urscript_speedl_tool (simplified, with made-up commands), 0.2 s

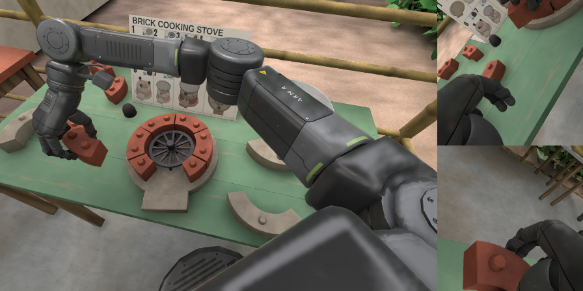R -311 394 270, 0 100 0, -56 0 -83, 41, tips 15 17 124, 24 73 125, 6 73 125, -10 41 58, -21 40 52. L -568 393 180, 0 100 1, -65 1 -76, 64, tips 15 -7 124, 23 -86 125, 7 -86 125, -10 -40 66, -21 -39 60. Base. Head -29 52. Camera 1343, 3 82 58, 100 -3 0

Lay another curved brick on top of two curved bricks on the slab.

right: speedl(in_tool([0.011, -0.118, -0.032, 0.00, 0.00, 1.13]), a=5)
right: rq_move(187)
right: set_thumb([0.000, 0.000, 0.000])
right: set_index([0.000, 0.000, 0.000])
right: set_middle([0.000, 0.000, 0.000])
right: set_ring([0.000, 0.000, 0.000])
right: set_little([0.000, 0.000, 0.000])
left: speedl(in_tool([0.000, 0.000, 0.000, 0.00, 0.00, 0.00]), a=5)
left: rq_move(84)
left: set_thumb([0.000, 0.000, 0.000])
left: set_index([0.000, 0.000, 0.000])
left: set_middle([0.000, 0.000, 0.000])
left: set_ring([0.000, 0.000, 0.000])
left: set_little([0.000, 0.000, 0.000])
set_base([0.000, 0.000, 0.00])
set_head([0.00, 0.00])
